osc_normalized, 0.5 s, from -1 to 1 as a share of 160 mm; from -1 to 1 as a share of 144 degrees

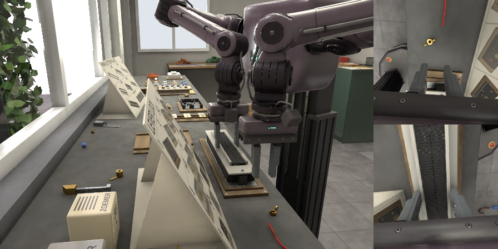R 317 60 885, 0 1 -100, -93 38 0, 47. L 391 293 910, 0 0 -100, 92 -39 0, 27. Base. Camera 808 706 1191, -46 -84 -30, -88 48 -1

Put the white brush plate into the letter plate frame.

[-0.002, -0.002, -0.017, 0.000, 0.000, 0.000, -0.13, 0.000, 0.000, 0.000, 0.000, 0.000, 0.000, 0.52, 0.000, 0.000, 0.000]
